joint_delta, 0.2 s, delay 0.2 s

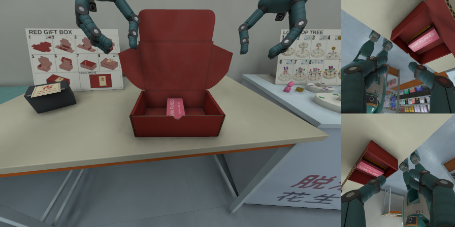R joints 94 55 -74 63 -60 100 -18, 516 -219 214, -33 29 -90, -67 -74 1, 44, tips 0 -32 145, 12 29 147, -12 29 147. L joints 87 46 -54 74 -70 103 5, 482 109 230, -34 -30 -89, 69 -73 -1, 40, tips 0 29 146, 12 -28 147, -12 -29 147. Torso joints 474. Base. Head 0 35. Camera 196 0 243, 82 0 -57, 0 -100 0

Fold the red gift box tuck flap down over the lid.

R491433536275610568537498t500502501i500500500m500500501 L456521555401600481540502t500501500i500499500m500499500 B500500500
